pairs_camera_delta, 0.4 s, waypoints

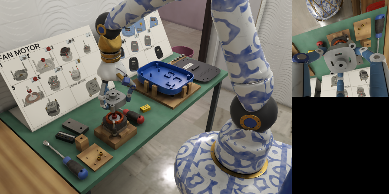R -108 5 874, -2 81 58, -100 2 -6, 75, tips 0 -47 147, 39 23 146, -39 23 146. Base. Camera 682, 1 -81 -58

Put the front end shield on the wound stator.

position x=+0 y=+8 z=+6 grip=-15 thumb thumb_x=+0 thumb_y=+15 thumb_z=-3 index index_x=-19 index_y=-13 index_z=-5 middle middle_x=+19 middle_y=-13 middle_z=-5 | base forward=+0 left=+0 turn_left=+0.0
